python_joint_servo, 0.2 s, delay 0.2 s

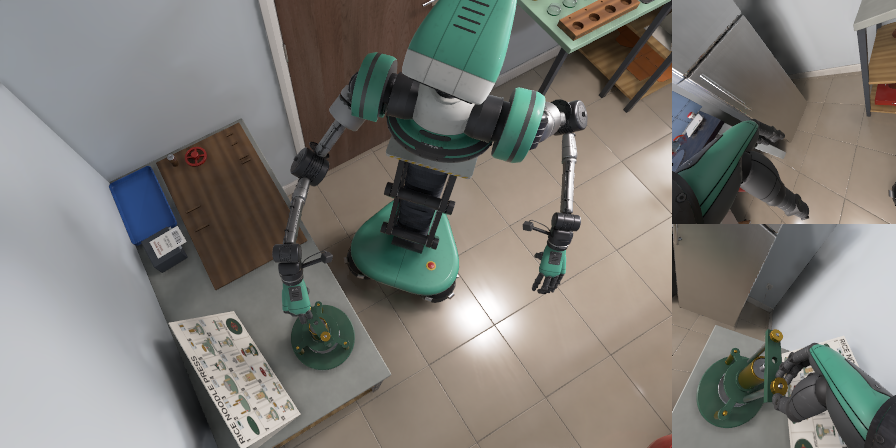R joints 47 25 -25 75 45 -75 -12, 616 -205 279, 0 -1 -100, 88 48 0, 19, tips 14 30 124, 24 65 125, 6 64 125, -9 40 62, -21 39 56. L joints -57 26 36 126 44 -46 0, 225 441 121, -1 -1 -100, -98 -18 2, 96, tips 15 12 123, 21 -101 126, 4 -106 126, -13 -107 122, -28 -104 102. Torso joints 438. Base. Camera 837 48 1609, -35 -18 -92, -35 94 -5
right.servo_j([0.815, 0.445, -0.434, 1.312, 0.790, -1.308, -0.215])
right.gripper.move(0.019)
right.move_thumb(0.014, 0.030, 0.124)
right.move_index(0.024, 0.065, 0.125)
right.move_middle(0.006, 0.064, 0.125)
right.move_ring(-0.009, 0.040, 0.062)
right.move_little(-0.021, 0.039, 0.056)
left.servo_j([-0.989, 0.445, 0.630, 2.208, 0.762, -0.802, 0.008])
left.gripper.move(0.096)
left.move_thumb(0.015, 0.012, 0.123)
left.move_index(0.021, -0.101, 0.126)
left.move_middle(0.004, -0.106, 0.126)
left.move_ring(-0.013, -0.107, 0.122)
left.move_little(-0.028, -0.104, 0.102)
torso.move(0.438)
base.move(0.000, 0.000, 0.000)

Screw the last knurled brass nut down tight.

right.servo_j([0.783, 0.343, -0.497, 1.428, 0.221, -1.487, 0.649])
right.gripper.move(0.004)
right.move_thumb(0.016, 0.042, 0.120)
right.move_index(0.023, 0.058, 0.123)
right.move_middle(0.006, 0.057, 0.123)
right.move_ring(-0.010, 0.041, 0.058)
right.move_little(-0.021, 0.039, 0.054)
left.move_index(0.021, -0.105, 0.125)
